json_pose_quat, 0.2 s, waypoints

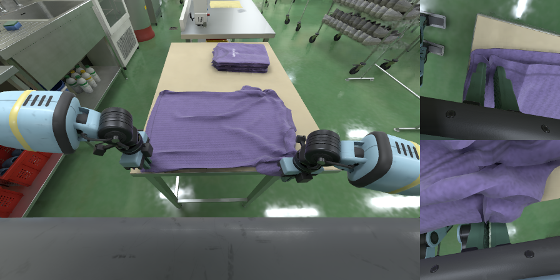R 377 -281 776, -1 0 -100, 4 -100 0, 5. L 416 227 814, -1 0 -100, 100 3 -1, 12. Base. Head 0 55. Camera 189 0 1289, 57 0 -82, 0 -100 0
{"right": {"position": [0.377, -0.281, 0.776], "rotation": [0.001, -1.000, -0.020, 0.003], "gripper": 0.005}, "left": {"position": [0.416, 0.227, 0.814], "rotation": [0.002, -0.698, -0.717, 0.003], "gripper": 0.012}, "base": [0.000, 0.000, 0.000], "head": [0.000, 0.961]}

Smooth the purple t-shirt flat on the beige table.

{"right": {"position": [0.378, -0.281, 0.776], "rotation": [0.000, -1.000, -0.020, 0.002], "gripper": 0.000}, "left": {"position": [0.415, 0.227, 0.812], "rotation": [0.003, -0.698, -0.716, 0.004]}}
